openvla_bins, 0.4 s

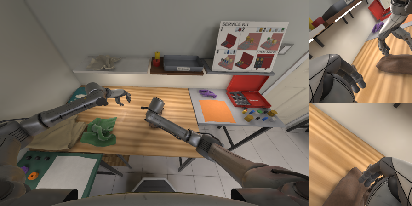R 7 67 811, 0 67 75, 11 -74 66, 83, tips 11 1 134, 25 101 135, 7 101 135, -11 101 131. L -213 -4 758, 13 57 81, -75 59 -30, 35, tips 14 -25 134, 25 -76 135, 6 -77 135, -11 -77 132. Base. Head 0 48. Camera 737, 0 -67 -75

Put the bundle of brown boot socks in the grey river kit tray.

125 140 145 127 133 132 205 128 128 128 128 128 128 128 128 128 128 128 128 128 128 128 128 128 128 86 128 128 128 128 128 128 128 128 128 128 128 128 128 128 128 128 128
